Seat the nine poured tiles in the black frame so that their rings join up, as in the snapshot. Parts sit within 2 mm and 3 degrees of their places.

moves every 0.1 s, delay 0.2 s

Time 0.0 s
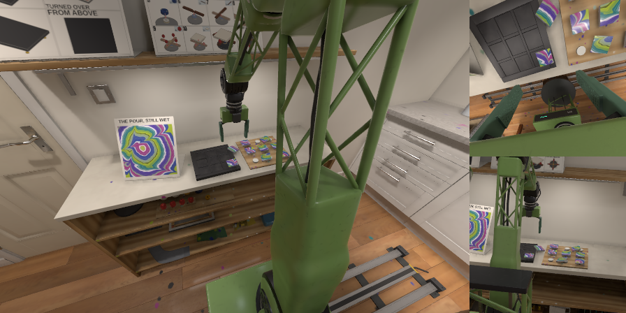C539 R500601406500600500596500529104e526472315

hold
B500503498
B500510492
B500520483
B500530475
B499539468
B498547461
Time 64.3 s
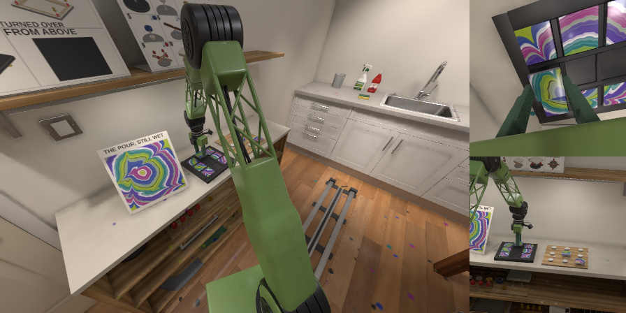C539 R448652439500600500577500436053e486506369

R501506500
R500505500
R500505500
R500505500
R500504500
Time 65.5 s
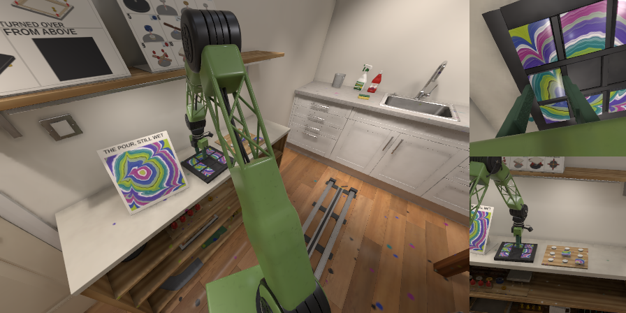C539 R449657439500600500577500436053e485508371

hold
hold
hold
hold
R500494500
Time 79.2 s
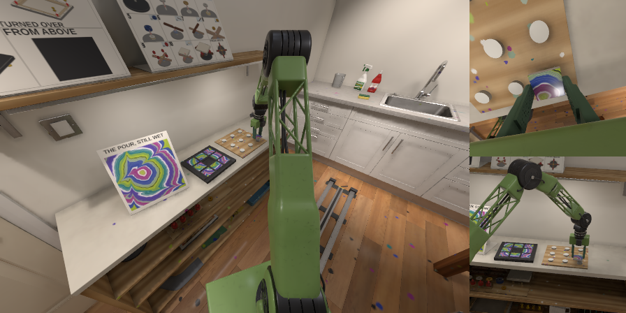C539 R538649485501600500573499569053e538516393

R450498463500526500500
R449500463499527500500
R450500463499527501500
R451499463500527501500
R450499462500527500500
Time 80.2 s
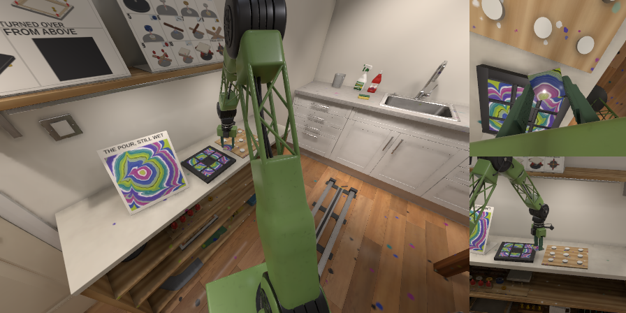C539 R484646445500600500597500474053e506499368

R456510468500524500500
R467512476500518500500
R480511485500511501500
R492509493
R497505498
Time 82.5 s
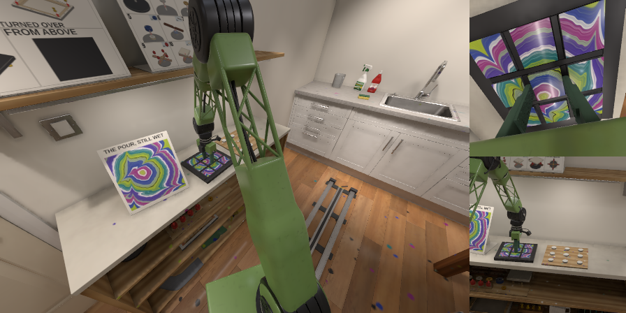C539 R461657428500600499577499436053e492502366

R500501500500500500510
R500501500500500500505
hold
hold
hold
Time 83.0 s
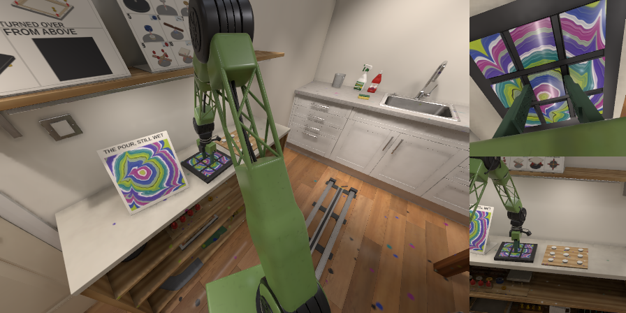C539 R461657428500600499577499436058e492502366

hold
R500493500
R501485498500499500500
R502476491500493500500
R504471481500485500540
R507465465500474500540
R510463452500464500540
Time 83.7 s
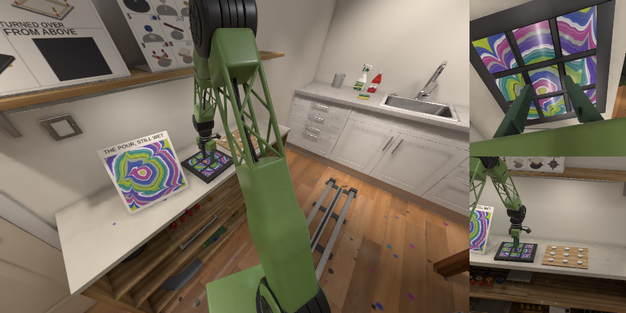C539 R462650426500600499581499441058e495496358

R511464444500458500533
R511468443500457500500
R510474450500462500500
R508479461499470500500
R505488476499482500500
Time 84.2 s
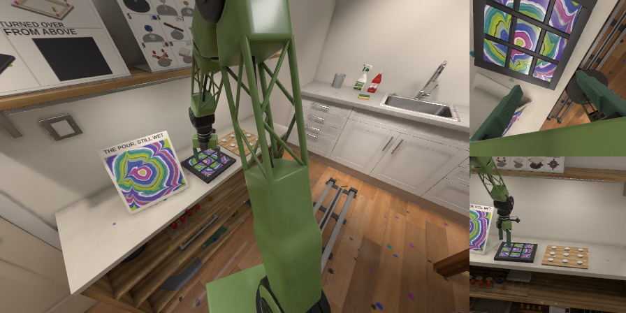C539 R467631400500600501600500506104e505480331

R502495489499492500500
R500499498
hold
R501500500500500500500
R500500500
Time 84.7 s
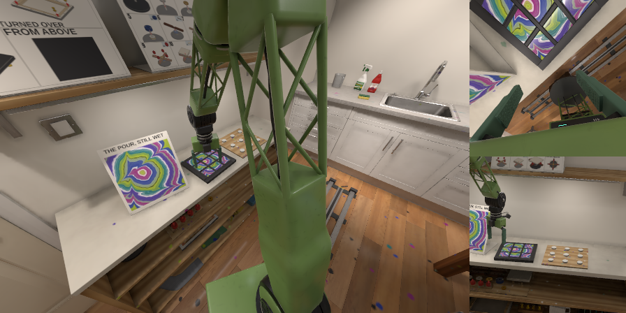C539 R469627391500600500596500530104e508477324

hold
hold
hold
hold
hold
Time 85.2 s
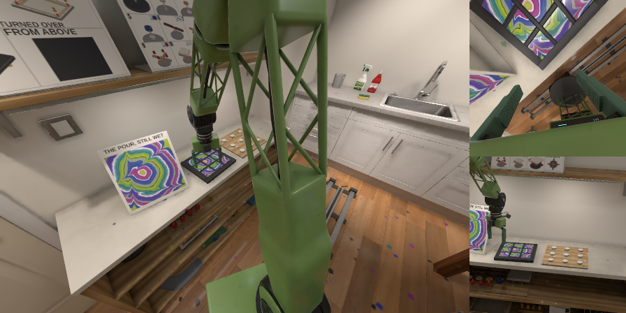C539 R469627391500600500596500530104e508477324

hold
hold
hold
hold
hold
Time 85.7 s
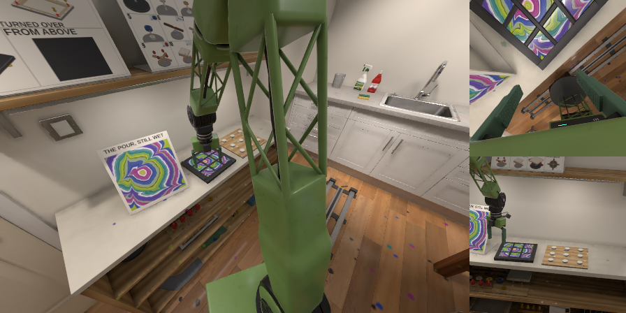C539 R469627391500600500596500530104e508477324

done
